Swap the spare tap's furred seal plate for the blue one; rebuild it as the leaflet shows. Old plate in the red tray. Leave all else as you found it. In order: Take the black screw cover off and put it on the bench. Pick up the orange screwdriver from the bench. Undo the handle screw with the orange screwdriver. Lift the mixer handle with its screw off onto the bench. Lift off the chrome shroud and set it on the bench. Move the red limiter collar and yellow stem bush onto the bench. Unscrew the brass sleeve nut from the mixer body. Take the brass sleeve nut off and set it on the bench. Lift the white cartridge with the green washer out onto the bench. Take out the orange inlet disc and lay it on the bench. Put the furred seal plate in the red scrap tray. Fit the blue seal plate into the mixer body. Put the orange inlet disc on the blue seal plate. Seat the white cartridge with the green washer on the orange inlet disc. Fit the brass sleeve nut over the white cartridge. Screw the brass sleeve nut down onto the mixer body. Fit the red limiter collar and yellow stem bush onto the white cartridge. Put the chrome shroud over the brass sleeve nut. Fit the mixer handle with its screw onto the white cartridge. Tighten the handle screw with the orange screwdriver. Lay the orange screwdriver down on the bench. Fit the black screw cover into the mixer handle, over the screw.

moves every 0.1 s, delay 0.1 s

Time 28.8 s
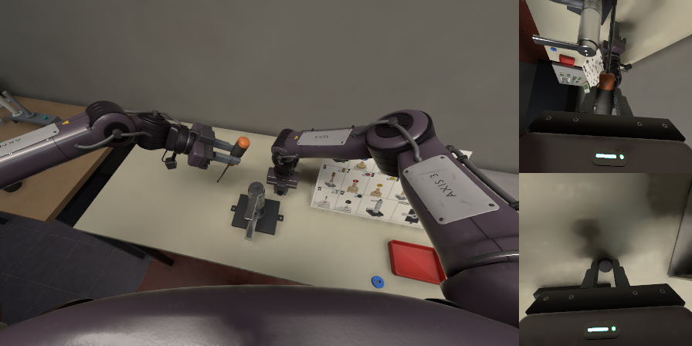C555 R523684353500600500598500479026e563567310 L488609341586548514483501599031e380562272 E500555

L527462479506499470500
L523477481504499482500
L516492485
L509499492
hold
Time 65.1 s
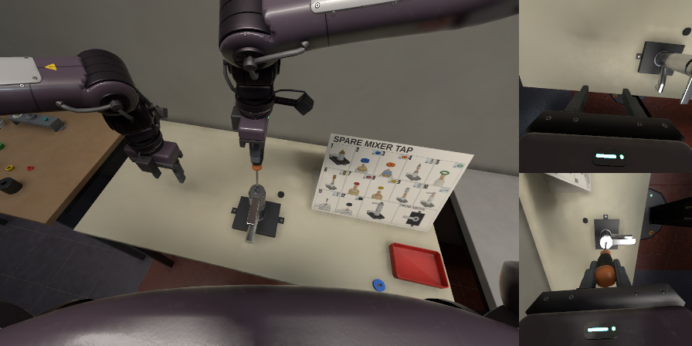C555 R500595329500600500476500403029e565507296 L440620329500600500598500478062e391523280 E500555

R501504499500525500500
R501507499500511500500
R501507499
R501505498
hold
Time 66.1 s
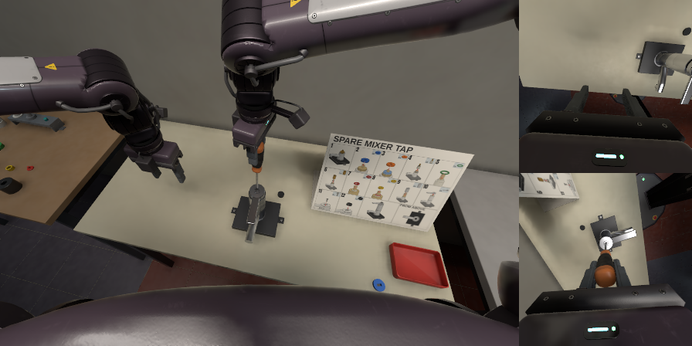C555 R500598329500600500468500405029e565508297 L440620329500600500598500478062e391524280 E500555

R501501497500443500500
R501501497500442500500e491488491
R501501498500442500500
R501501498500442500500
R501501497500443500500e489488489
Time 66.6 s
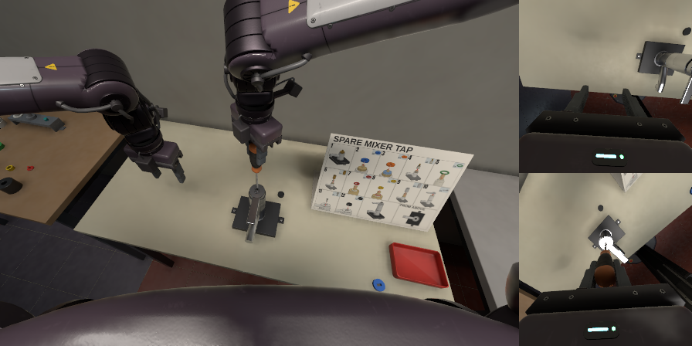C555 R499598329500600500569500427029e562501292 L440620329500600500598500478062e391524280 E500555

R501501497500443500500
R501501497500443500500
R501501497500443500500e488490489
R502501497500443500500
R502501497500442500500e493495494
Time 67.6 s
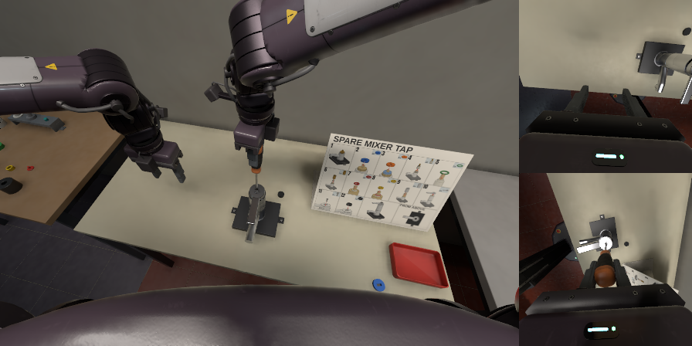C555 R499598328500600500522500598029e555493283 L440620329500600500598500478062e391524280 E500555

R503501498500443500500e500502503
R503501499499443500500e499502503
R502501499499442500500e498502502
R502501498500446500500
R502501498500467500500
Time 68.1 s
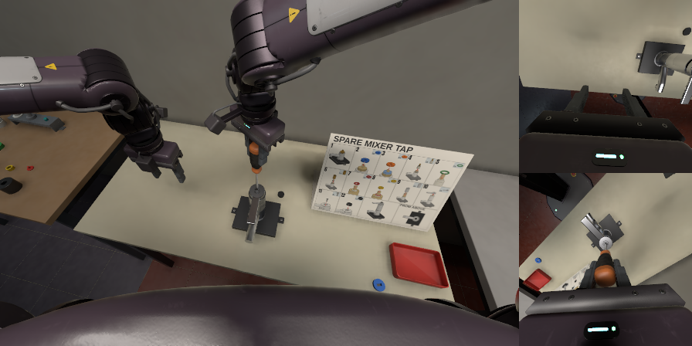C555 R500598328500600500424500566029e556492283 L440620329500600500598500478062e391524280 E500555

R501500498
R501495498499501500500
R502489498499506500500
R502490498500510500500
R501495498501517500500
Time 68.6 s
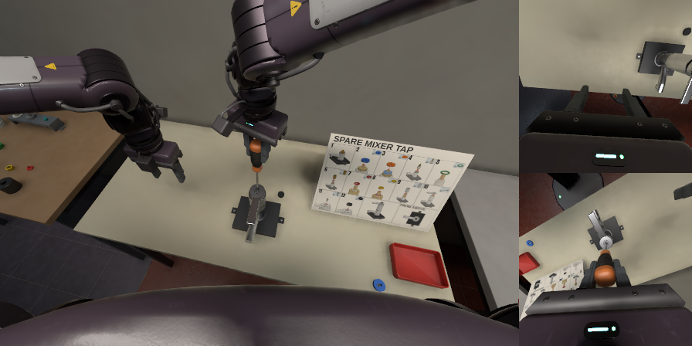C555 R500595328500600499417500556029e555491280 L440620329500600500598500478062e391524280 E500555

R500499498500534500500
R500499499500550501500
R500499499500556500500
R501500499500557500500
R500500499500558500500
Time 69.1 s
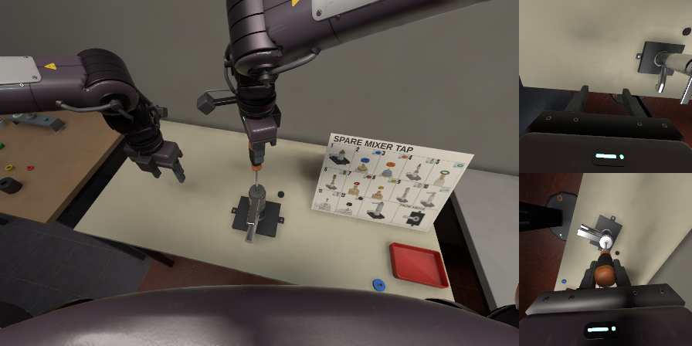C555 R500595328500600500483500599029e559494285 L440620329500600500598500478062e391524280 E500555

R500499498500558500500
R501499498501558500500e504511511
R501499499500558500500
R501499499500558500500
R501500500500558500500e501512510
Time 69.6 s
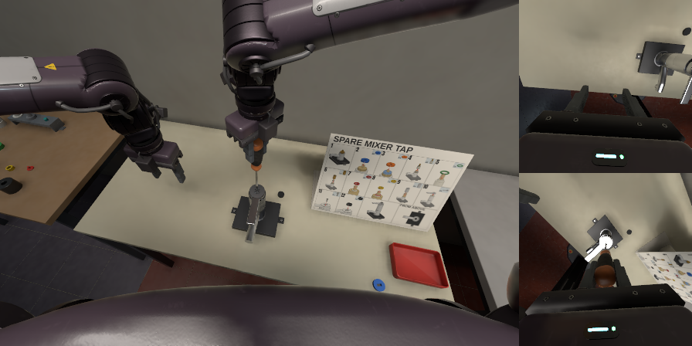C555 R499595328500600500581500559029e564501292 L440620329500600500598500478062e391524280 E500555

R501500500500558500500
R501499499500558500500e500510508
R501499499500558500500e499506505
R501499499500558500500e498503503
R502499499500558500500e497500500
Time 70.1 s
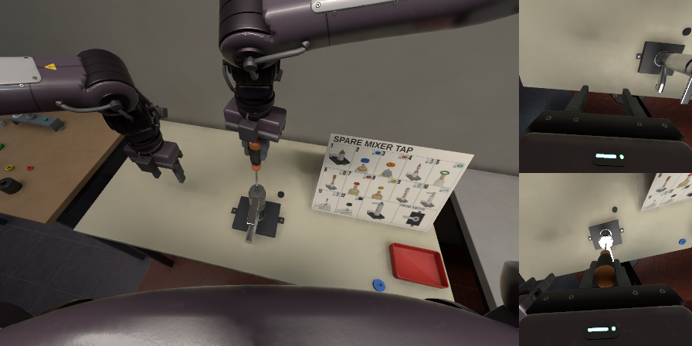C555 R499595329500600500589500453029e565507296 L440620329500600500598500478062e391524280 E500555

R502499499500558500500e498502501
R502499499500558500500e498501501
R502499499500558500500e499502502 L501499499
R502500498500558500500e498501501
R502500498500555500500
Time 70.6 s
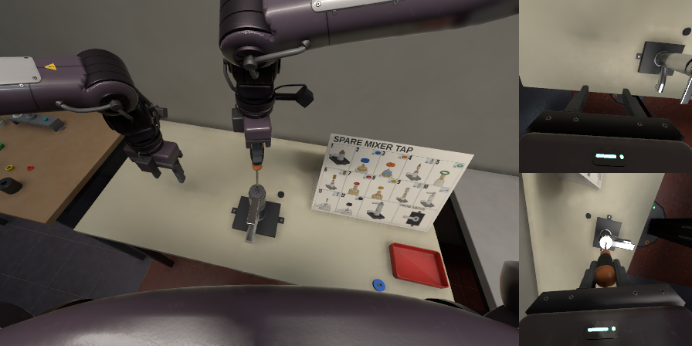C555 R500595329500600500497500400029e566507296 L440620329500600500598500478062e391524280 E500555

R501502499500541500500e498503502
R501505499500525500500e496498499
R501506499500512500500e496499500
R501507498
R501505498
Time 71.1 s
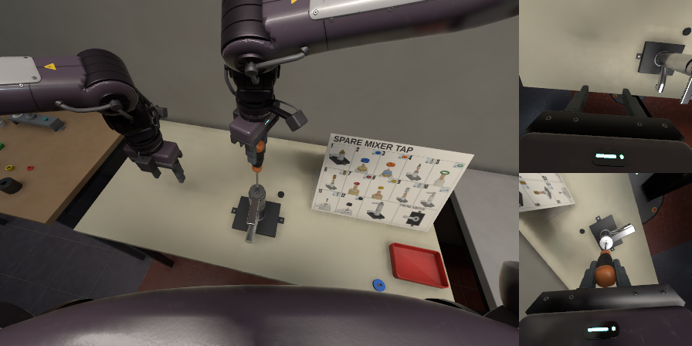C555 R500597329500600500445500416029e565507296 L440620329500600500598500478062e391524280 E500555

hold
hold
R502501498500475500500
R501501498500451500500
R501501498500444500500e492488492
R501501498500443500500
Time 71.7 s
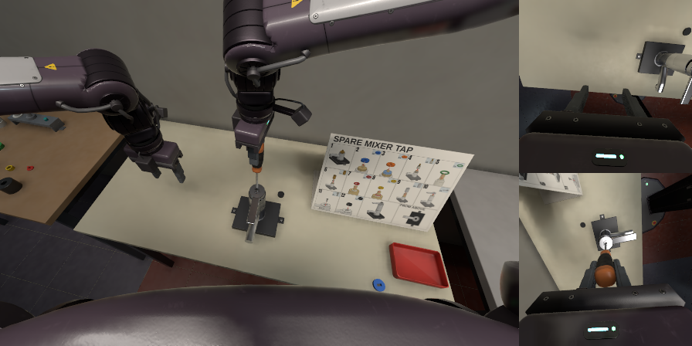C555 R499598329500600500478500402029e565506295 L440620329500600500598500478062e391524280 E500555

R501501497500442500500
R501501498500442500500e489488489
R501501498500443500500
R501501497500443500500
R501501497500442500500e488489489
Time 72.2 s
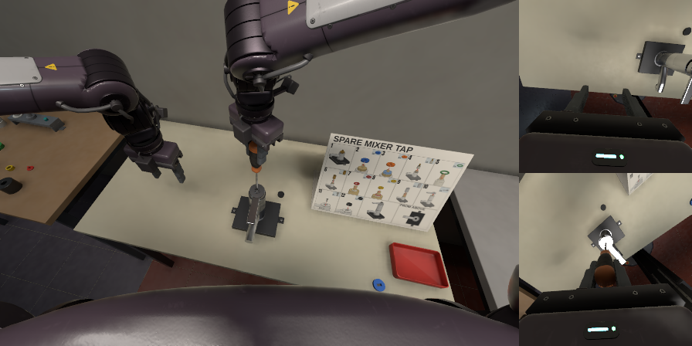C555 R499598329500600500576500435029e560498289 L440620329500600500598500478062e391524280 E500555

R502501498500442500500
R502501498500442500500
R502501498500443500500e492495494
R502501497500443500500e495498498
R502501498500442500500e498501501
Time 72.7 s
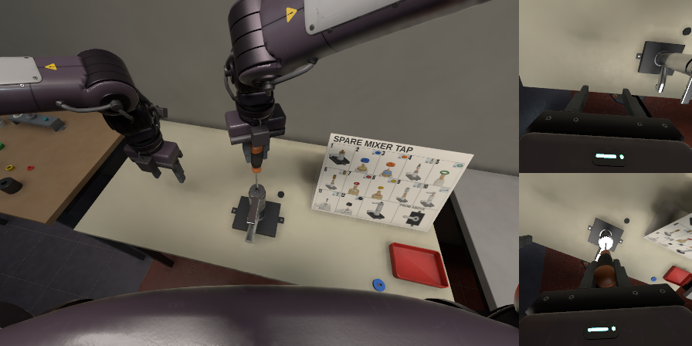C555 R499598329500600500593500536029e556493283 L440620329500600500598500478062e391524281 E500555

R502501498500442500500e499502502
R502501498500443500500e499502503
R502501498500443500500e499502502
R502501498499443500500e499502502
R502501498499442500500e498502502
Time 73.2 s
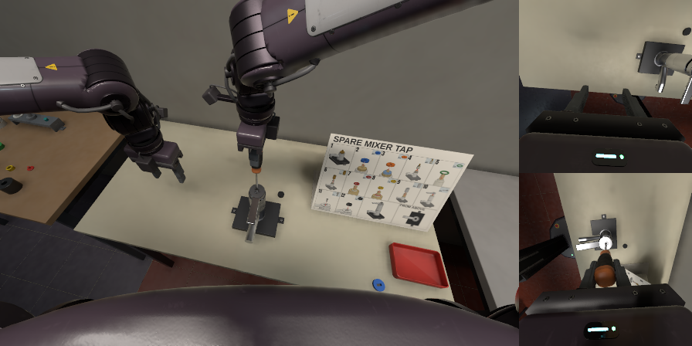C555 R500598328500600501512499599029e556492283 L440620329500600500598500478062e391524280 E500555

R502501498500442500500e499502503
R502501498500443500500e500503504
R502501499499447500500
R502501499499466500500
R501500498
